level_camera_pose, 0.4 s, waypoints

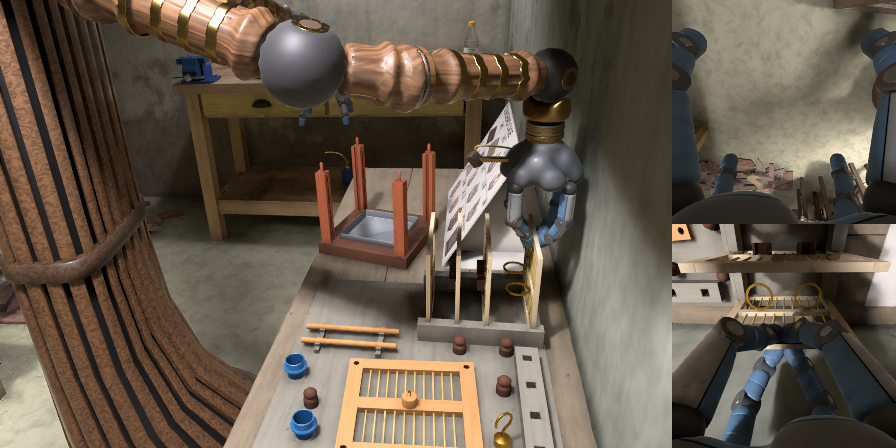R 318 492 909, 0 100 0, 84 0 55, 7, tips 0 -14 177, 11 -3 177, -2 13 177, -13 3 177. L -72 568 2072, 0 100 0, 62 0 -79, 195, tips 0 110 179, 110 0 179, 0 -110 179, -110 0 179. Camera 673, -3 44 90, 100 7 0
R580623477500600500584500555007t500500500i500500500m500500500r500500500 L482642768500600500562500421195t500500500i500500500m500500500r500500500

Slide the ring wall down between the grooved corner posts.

R580623477500600500584500555000t500528480i464507469m505460467r539494468 L482642768499600500561500421195
